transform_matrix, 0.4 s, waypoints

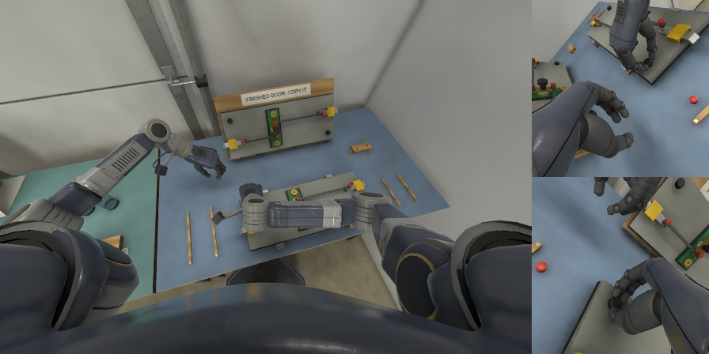R 354 65 54, 3 -2 -100, 97 26 3, 13, tips 15 31 124, 24 60 125, 6 59 125, -10 43 56, -22 42 51. L 443 200 108, 0 0 -100, 0 100 0, 22, tips 15 -29 125, 24 -65 125, 7 -65 125, -10 -40 66, -21 -39 59. Base. Head 0 60. Camera 100 1 692, 50 0 -87, 0 -100 0
right matrix: -0.255 0.967 0.031 0.354 0.967 0.255 -0.017 0.065 -0.024 0.026 -0.999 0.054; gripper: 0.013; thumb: 0.015 0.031 0.124; index: 0.024 0.060 0.125; middle: 0.006 0.059 0.125; ring: -0.010 0.043 0.056; little: -0.022 0.042 0.051
left matrix: -1.000 0.000 0.000 0.443 0.000 1.000 0.002 0.200 0.000 0.002 -1.000 0.108; gripper: 0.022; thumb: 0.015 -0.029 0.125; index: 0.024 -0.065 0.125; middle: 0.007 -0.065 0.125; ring: -0.010 -0.040 0.066; little: -0.021 -0.039 0.059
base: 0.000 0.000 0.000
head: 0.001 1.049

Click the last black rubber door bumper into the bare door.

right matrix: -0.255 0.967 0.021 0.354 0.967 0.255 -0.015 0.065 -0.019 0.017 -1.000 0.042; gripper: 0.000; thumb: 0.017 0.054 0.116; index: 0.022 0.050 0.121; middle: 0.006 0.048 0.120; little: -0.021 0.042 0.052
left matrix: -1.000 0.001 -0.002 0.443 0.001 1.000 0.003 0.201 0.002 0.003 -1.000 0.108; index: 0.025 -0.066 0.125; middle: 0.006 -0.066 0.126; little: -0.022 -0.039 0.059
head: 0.002 1.047
